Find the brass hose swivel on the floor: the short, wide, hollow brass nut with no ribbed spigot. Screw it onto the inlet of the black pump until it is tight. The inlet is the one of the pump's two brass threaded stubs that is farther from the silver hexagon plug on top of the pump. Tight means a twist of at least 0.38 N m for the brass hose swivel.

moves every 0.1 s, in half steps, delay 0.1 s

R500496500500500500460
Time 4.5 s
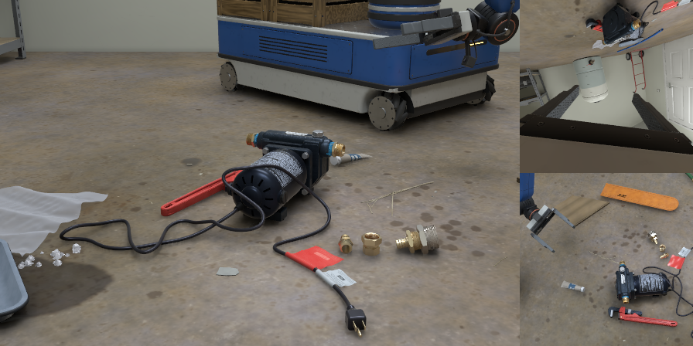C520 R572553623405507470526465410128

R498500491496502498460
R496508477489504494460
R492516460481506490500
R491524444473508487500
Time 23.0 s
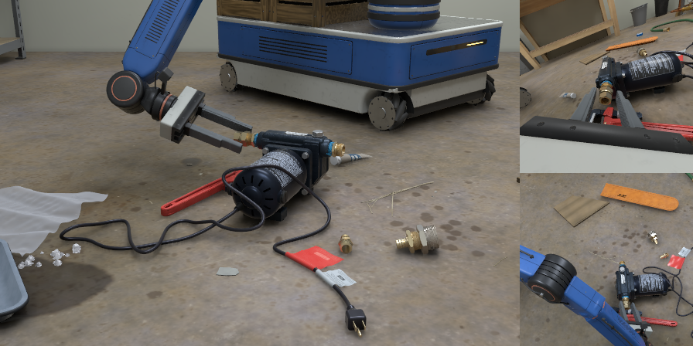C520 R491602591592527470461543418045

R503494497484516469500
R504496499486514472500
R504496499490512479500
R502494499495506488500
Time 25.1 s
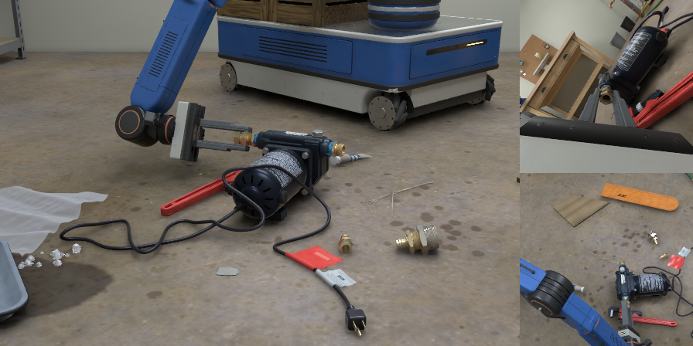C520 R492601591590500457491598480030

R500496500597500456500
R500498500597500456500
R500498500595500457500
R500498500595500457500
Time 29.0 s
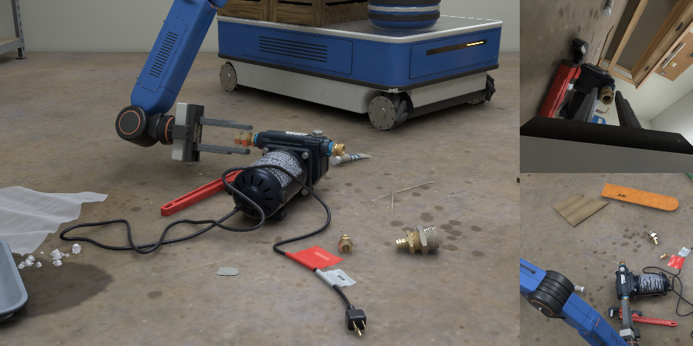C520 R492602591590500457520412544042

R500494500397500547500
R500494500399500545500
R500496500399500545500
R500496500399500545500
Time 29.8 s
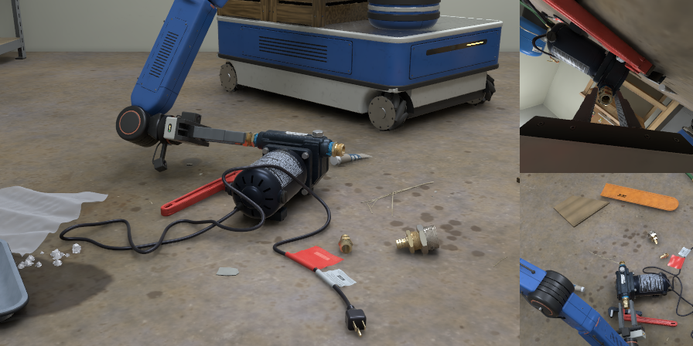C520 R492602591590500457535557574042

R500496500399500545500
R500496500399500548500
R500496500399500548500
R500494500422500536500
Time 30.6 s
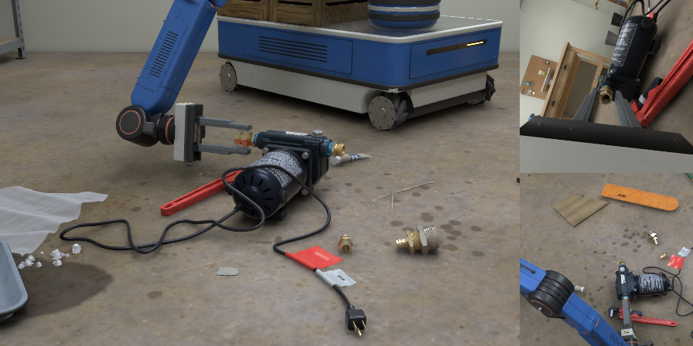C520 R492602591590500457493599485042

R501494502500500500460
R500496500500500500460
hold
hold
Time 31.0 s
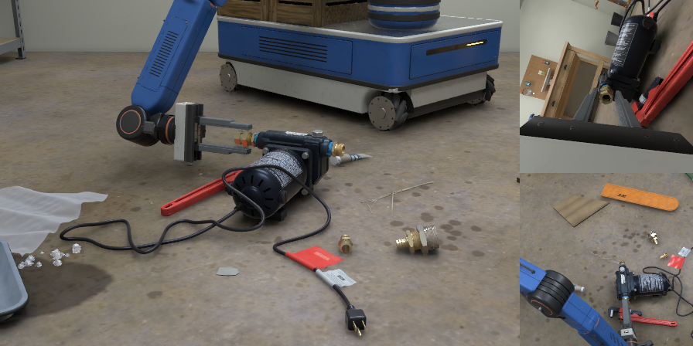C520 R492602591590500457493599485040

R500496500500500500470
hold
hold
R500496500523500490500
R500496500563500472500
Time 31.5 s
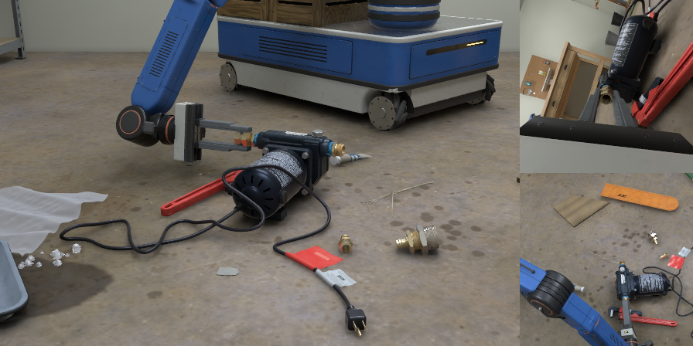C520 R492601591590500457496600491030

R500496500591500458500
R500498500601500455500
R500498500603500453500
R500498500601500455500
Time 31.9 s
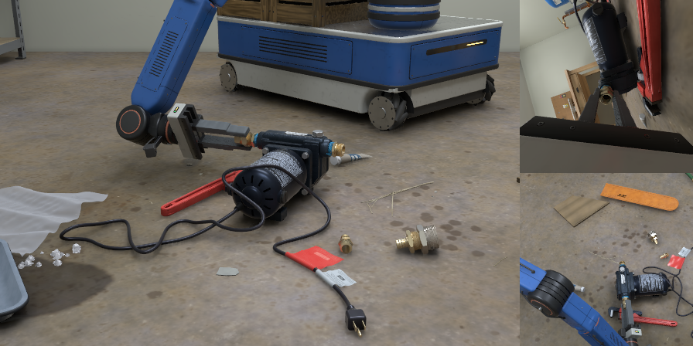C520 R492601591590500457528577558030

R500498500601500455500
R501498502603500453500
R501498502603498453500
R501498502601498455500
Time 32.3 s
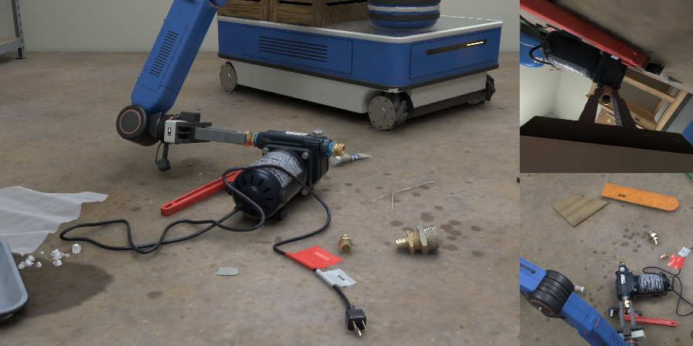C520 R492601591590500457543504590030

R501498502601500455500
R501498502603500453500
R503498503603498453500
R503498503603498453500
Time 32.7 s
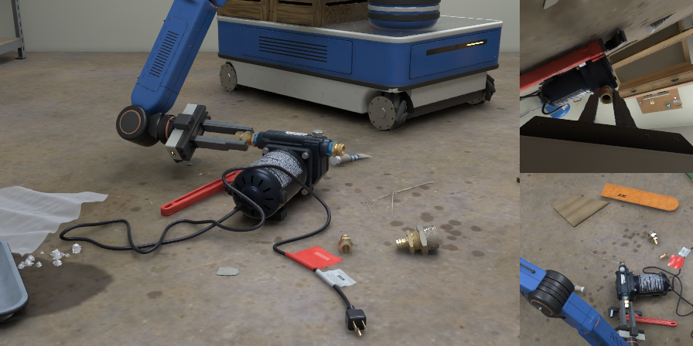C520 R492601591590500457530429563030

R503498503601498455500
R501498504601498455500
R501498504603498453500
R501498504603498453500
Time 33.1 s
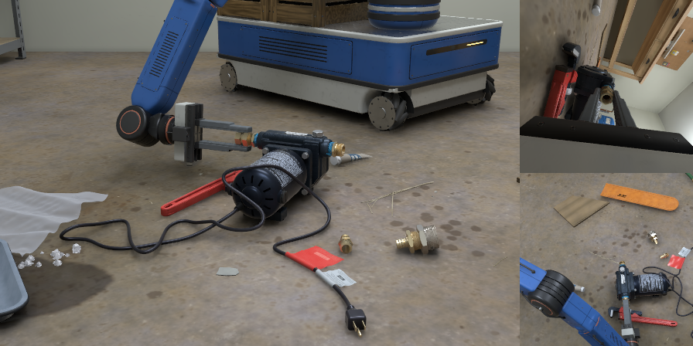C520 R492601591590500457497400494030

R501496504603498453500
R503496503603498453500
R501496504578498464500
R501496504538498483500
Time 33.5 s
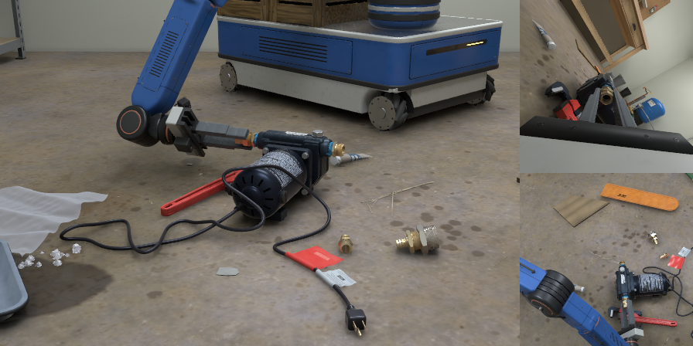C520 R492602591590500457468432434030

hold
hold
R501496504500498500512
hold
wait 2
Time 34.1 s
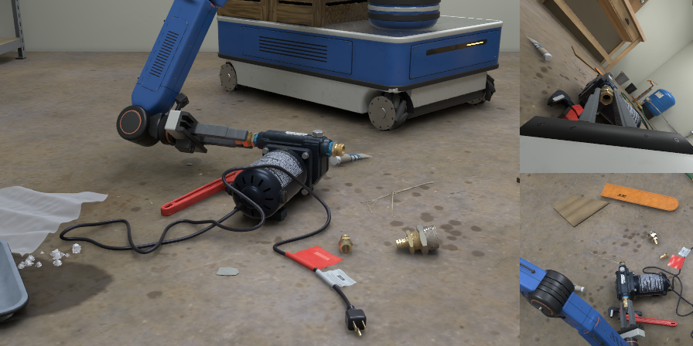C520 R492602591590500457467437430037

hold
hold
R500494500493500504500
R500494500456500520500
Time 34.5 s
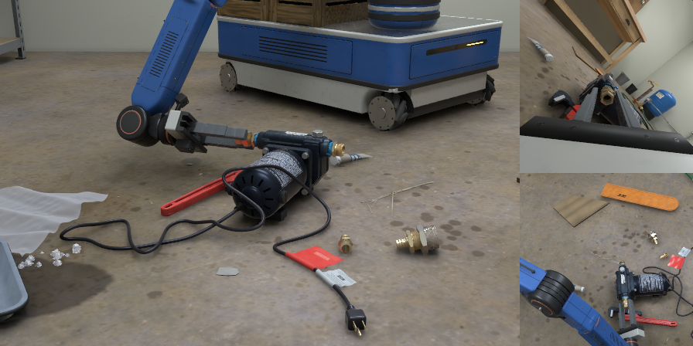C520 R493602591590500457468435431042

R500496500418500537500
R500496500403500544500
R500494500399500545500
R500494500397500547500
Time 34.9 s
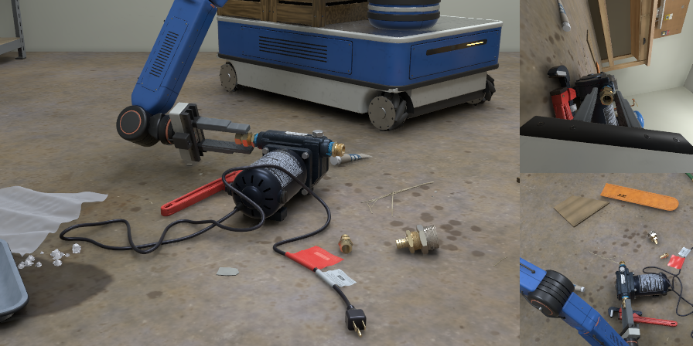C520 R492601591590500457495401489042

R501496502397500547500
R501496502399500545500
R500496500399500545500
R500496500400500547500
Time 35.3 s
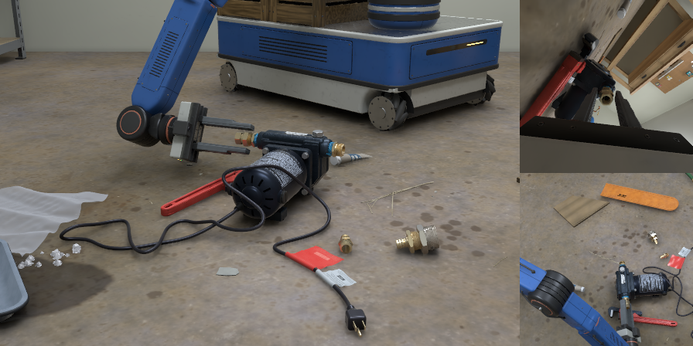C520 R493602591590500457528425559042

R500494500400500547500
R500494500397500547500
R500496500397500547500
R501496502399500545500
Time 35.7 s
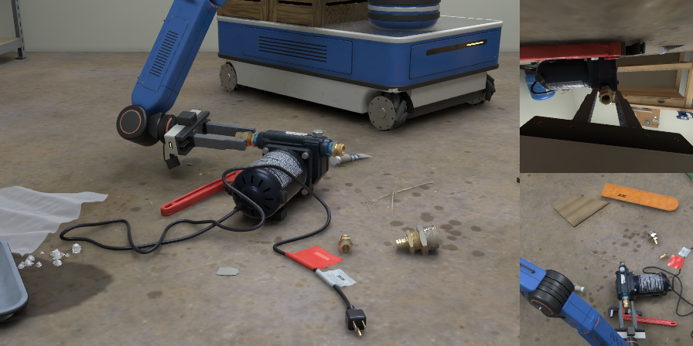C520 R493602591590500457543498590042

R501496502399498545500
R500496500399498548500
R500496500399500548500
R500494500399500545500
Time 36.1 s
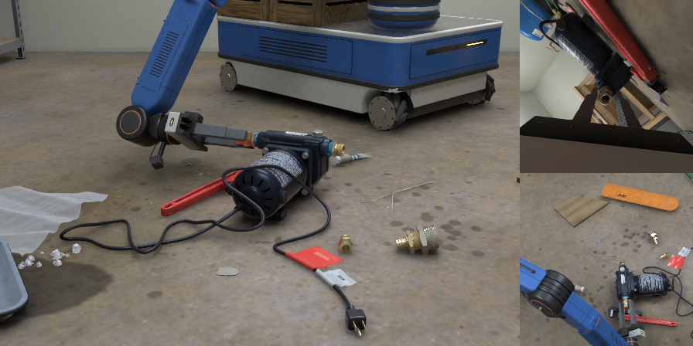C520 R493602591590500457529573562042

R500496500399500545500
R500496500399500545500
R501494502405500543500
R501494502441500527500
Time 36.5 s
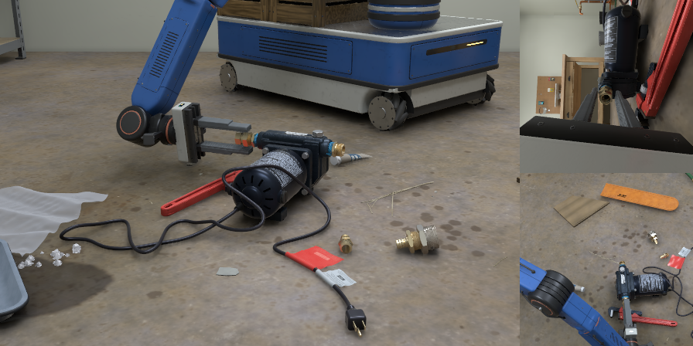C520 R493602591590500457497600494042

R500496500479500510500
hold
R500496500500500500460
R500494500500500500460
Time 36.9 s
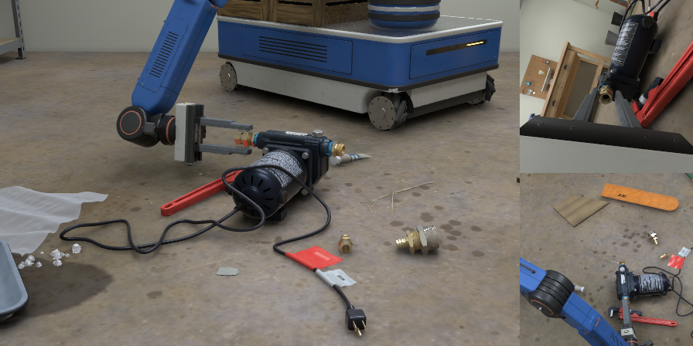C520 R493602591590500457493599485042

R500494500500500500460
hold
R501496502500500500469
hold
R500496500507500496500
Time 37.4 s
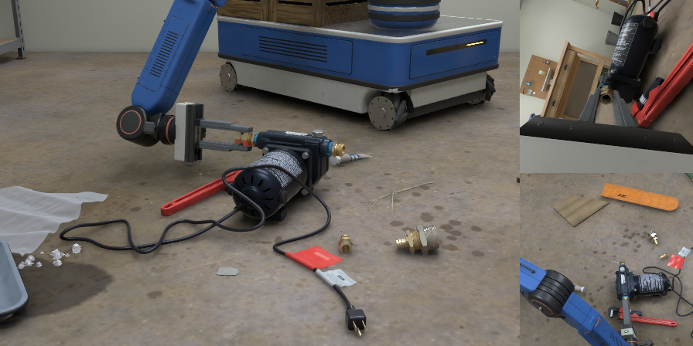C520 R493601591590500457493599485030

R500496500542500482500
R501496502581500465500
R501496502597500456500
R501498502601500455500
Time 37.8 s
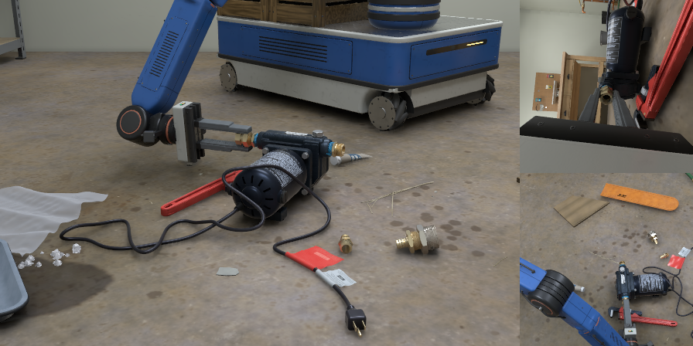C520 R493601591590500457512596524030

R501498502603500453500
R501498502603500453500
R501498502601500455500
R501498502601498455500
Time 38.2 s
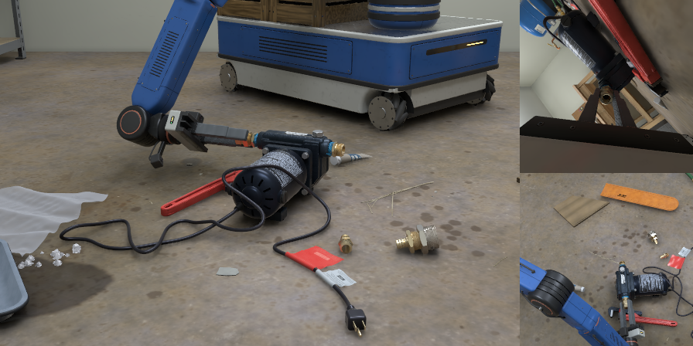C520 R493601591590500457539544581030

R501498502601498455500
R501498502603500453500
R501498504603498453500
R501498504601498455500
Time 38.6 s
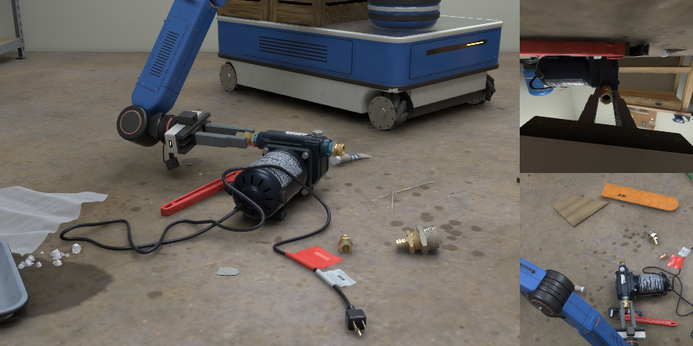C520 R493601591590499457540463584030

R501498504601498455500
R501498504603498453500
R501498504603498453500
R502498506601498455500
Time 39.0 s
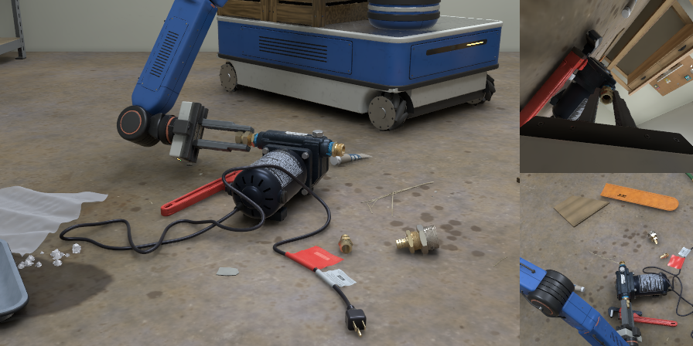C520 R493601590590500456515406531030

R502498506601498455500
R502496506603498453500
R502496506603498453500
R502496506594498456500
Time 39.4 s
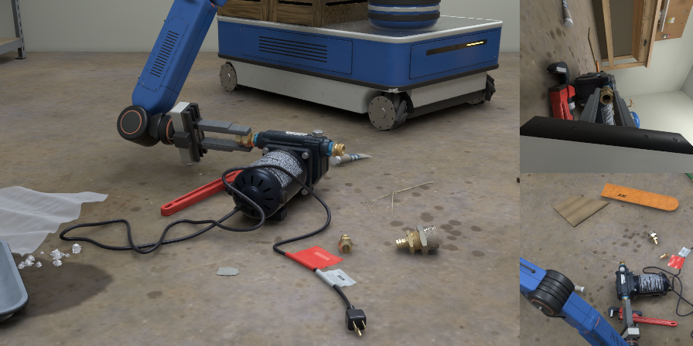C520 R493602590590500456480412458030

R501496504559498473500
R501496504521498490500
hold
hold
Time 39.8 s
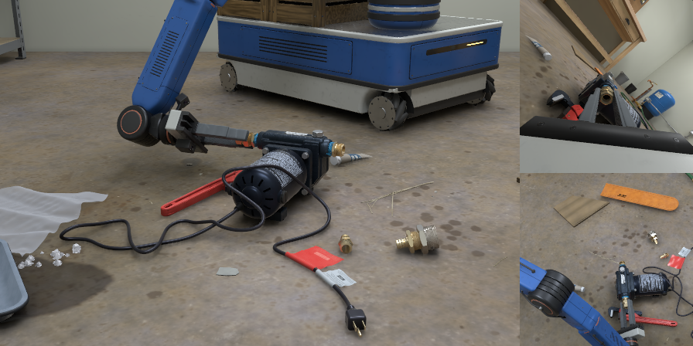C520 R493602590590500456466436431030

R501496504500498500512
hold
hold
hold
R501494502493498504500
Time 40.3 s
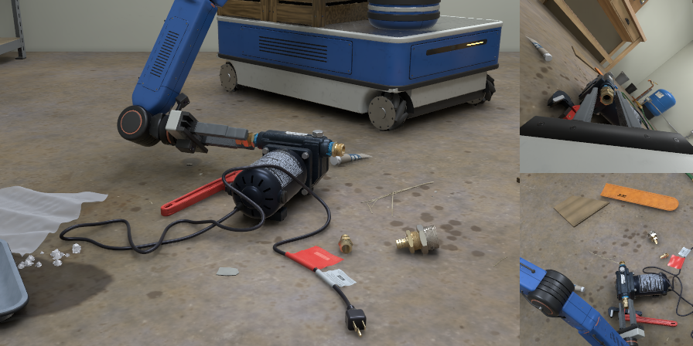C520 R493602591590500457467436430042

R501494502458500518500
R500496500422500536500
R500496500405500543500
R500494500403500544500
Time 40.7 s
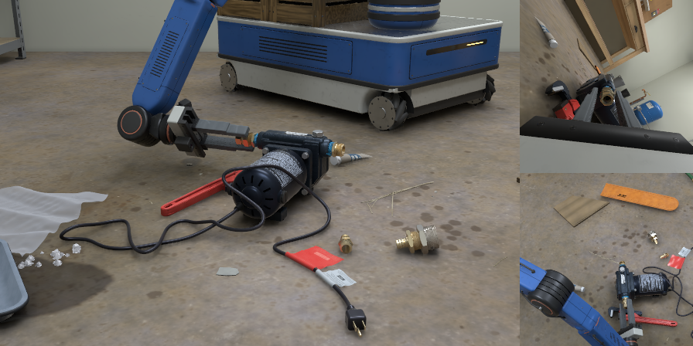C520 R493602591590500457481410460042

R500496500403500544500
R500496500403500544500
R501496502403500544500
R500494500402500545500
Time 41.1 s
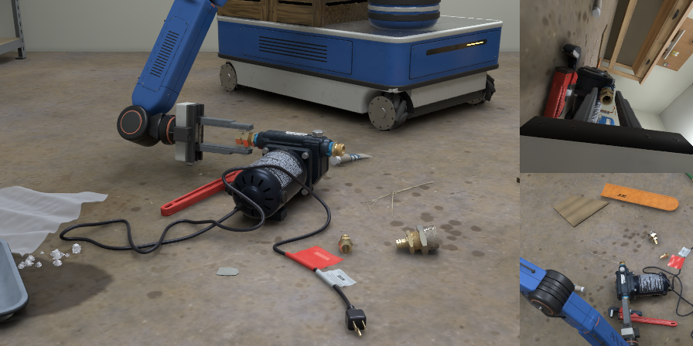C520 R493602591590500457515406531042

R500494500402500545500
R500496500403498544500
R500496500403498544500
R501496502402500543500
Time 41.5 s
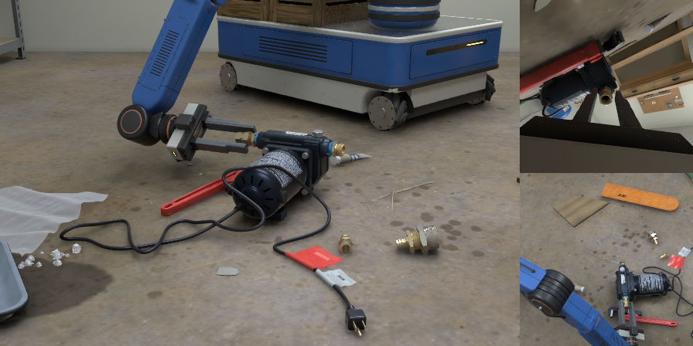C520 R493602591590500457539460583042

R501496502402500543500
R500496500402500545500
R500494500402500545500
R498494501403500544500
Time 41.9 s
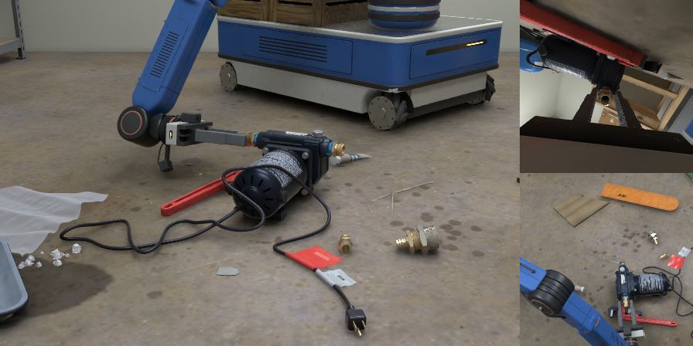C520 R493602591590500457540539583042

R500496500403500544500
R500496500403500544500
R501496502403500544500
R500496500402500545500
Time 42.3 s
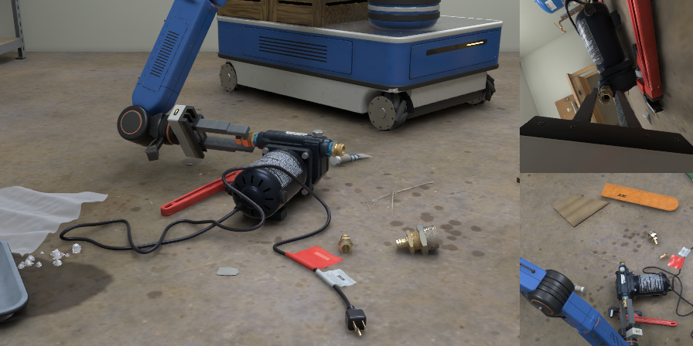C520 R493602591590500457516593533042

R500494500402500545500
R500494500403500544500
R500496500403500544500
R500496500402500545500
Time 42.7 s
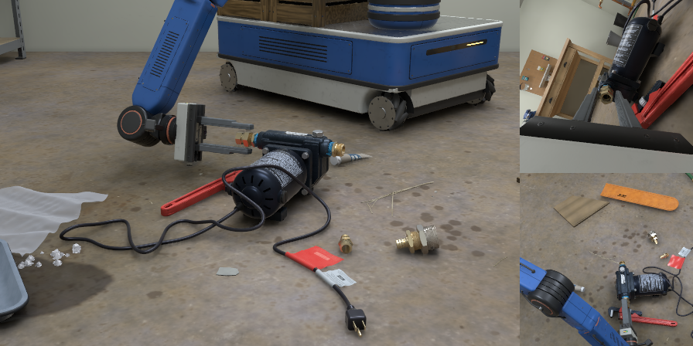C520 R493602591590500457482591462042

R501496502402500545500
R501494502409500542500
R500496500444500527500
hold
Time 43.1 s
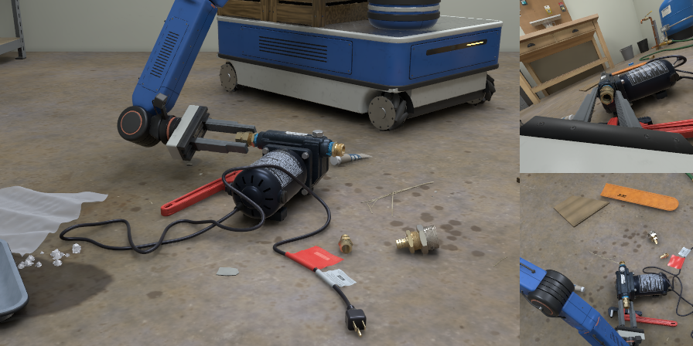C520 R493602591590500457460538416042

hold
R500494500500500500460
R500494500499500498460
R501496502500500500460
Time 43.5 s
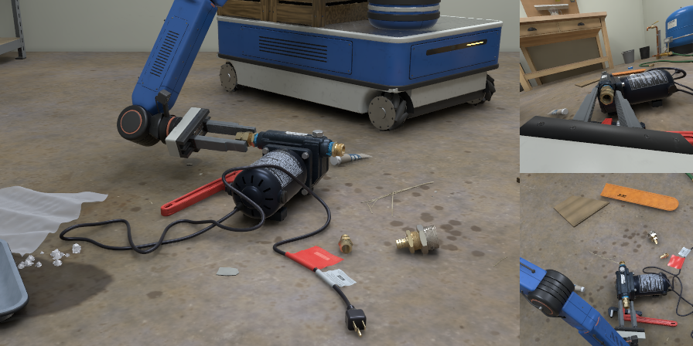C520 R493601591590500457460535415042

hold
R500494503500500500470
hold
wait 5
R500494503541500480500
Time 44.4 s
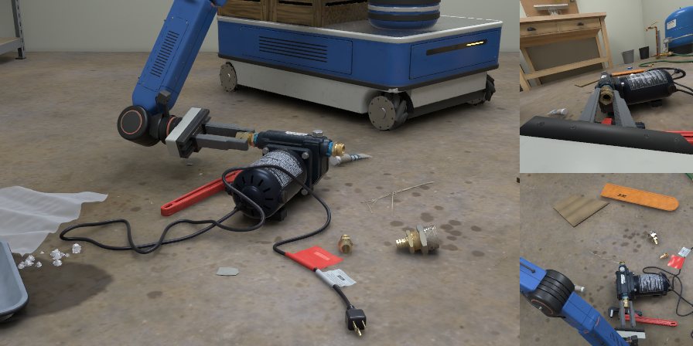C520 R493602591590500457459535416030

R500494503582500460500
R501494502598500455500
R501494502600500453500
R501494502600500453500
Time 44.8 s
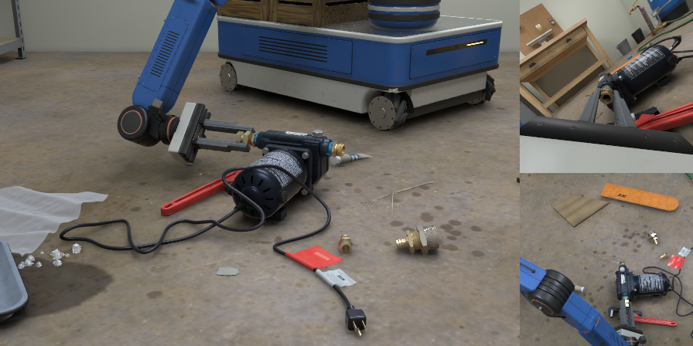C520 R493602591590500457476584451030

R500496500600500453500
R500496500600500453500
R500496500600500456500
R500498500600500456500
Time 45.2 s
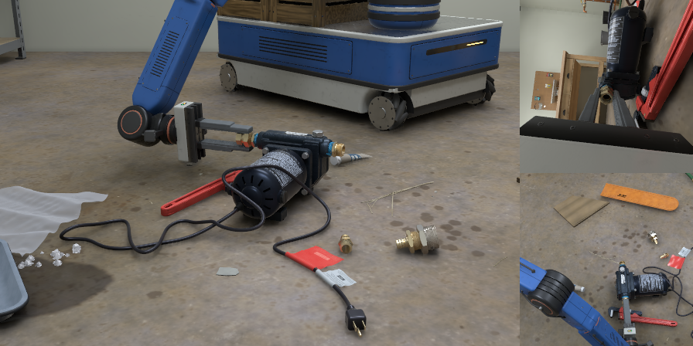C520 R493601591590500457511597523030

R501498502600500456500
R501498502600500456500
R500500503601500455500
R500500503601500455500
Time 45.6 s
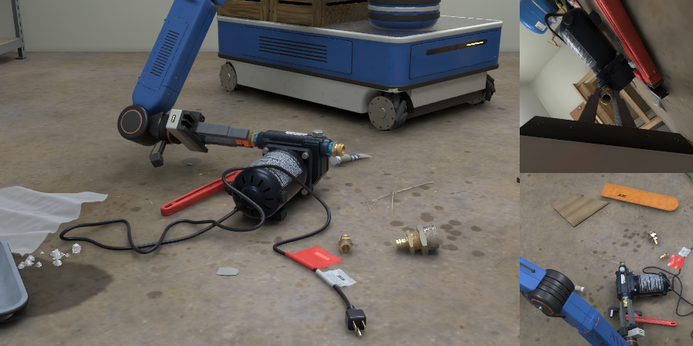C520 R493601591590500457538548579030

R500500503600498456500
R501500504600498456500
R501500504601498455500
R501500504601498455500
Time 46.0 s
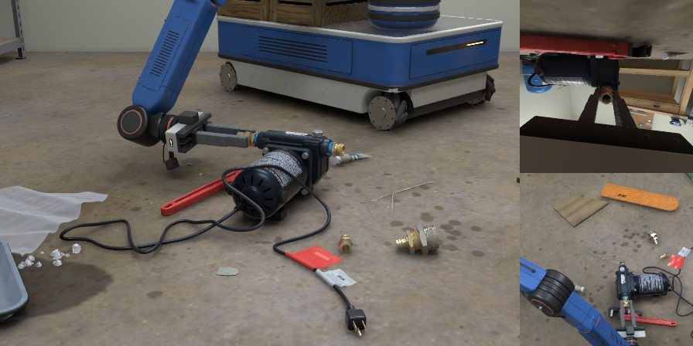C520 R493601590590500457541468585030

R502500506598498457500
R502500506586498462500
R502500506573498468500
R502498506561498473500
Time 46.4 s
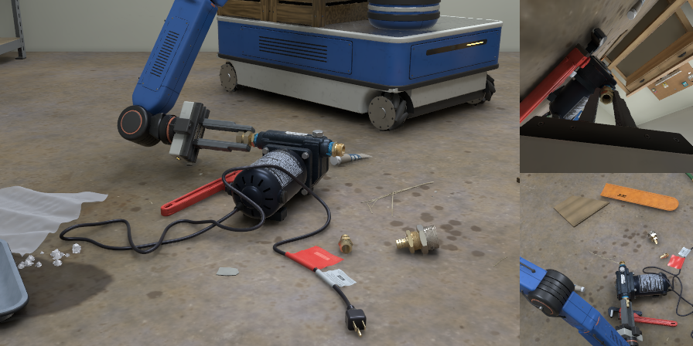C520 R493601590590500456521412544030

R502498506551498477500
R501496504531498487500
hold
hold
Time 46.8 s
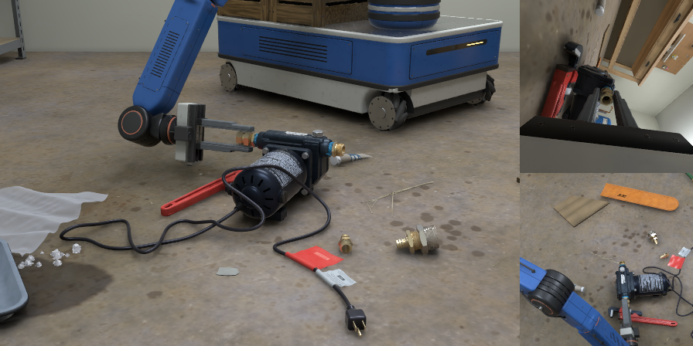C520 R493602591590500457508402517033

R500496500503500497523
hold
hold
hold
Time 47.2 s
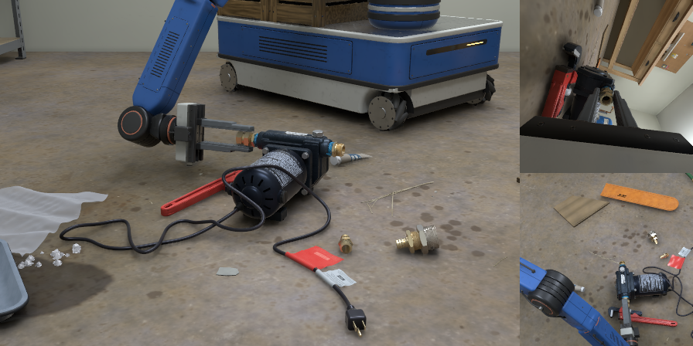C520 R493602591590500457507402517033

hold
hold
R497494503
R487494506
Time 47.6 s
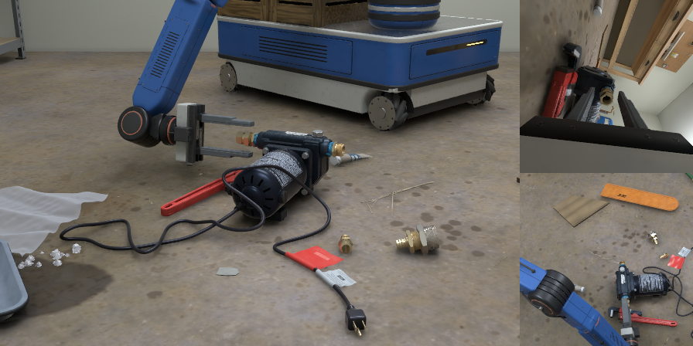C520 R493602591590500457507401516056

R472492514
R456478522
R444460527
R450436522
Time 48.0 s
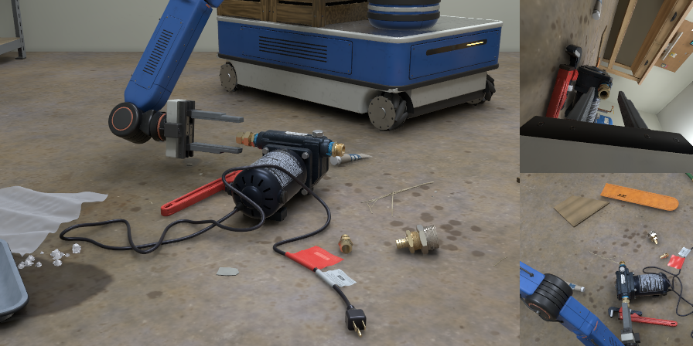C520 R484598595590500457507401515056

R468420515
R485422507
R495438504
R498464501
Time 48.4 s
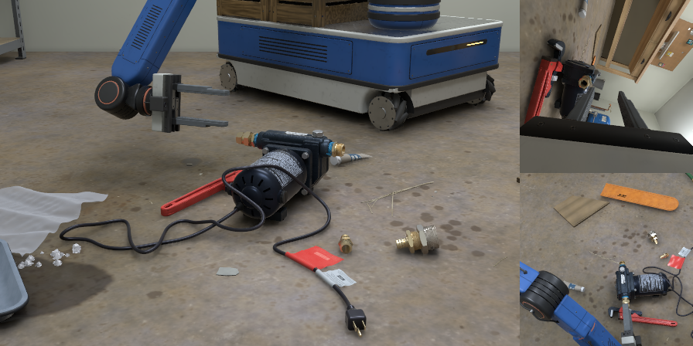C520 R480583597590500457507401515056

hold
R501496502
hold
hold
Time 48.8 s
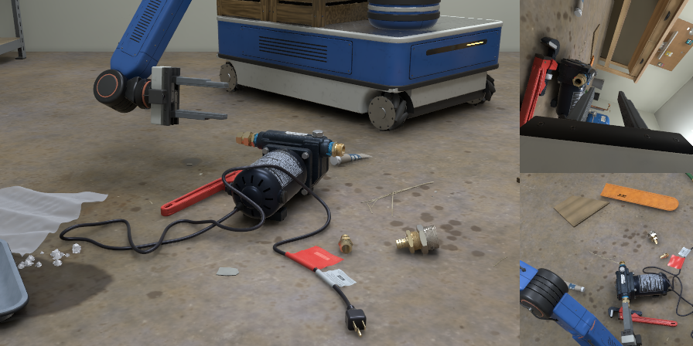C520 R480582597590500457507401515056

R500496500
hold
hold
hold
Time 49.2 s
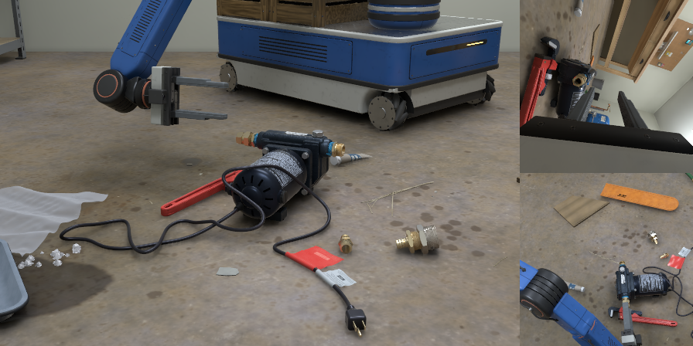C520 R480582597590500457507401516056

hold
hold
hold
hold
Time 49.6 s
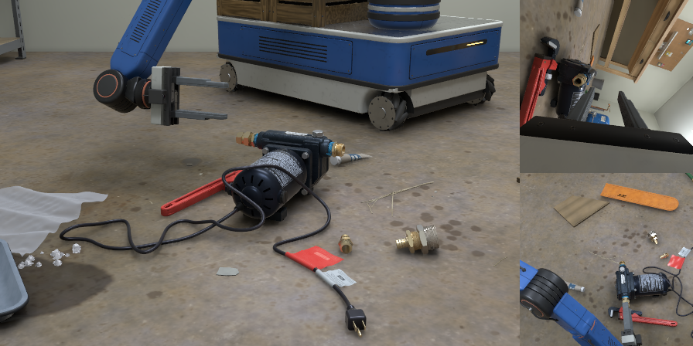C520 R480582597590500457507401516056

done
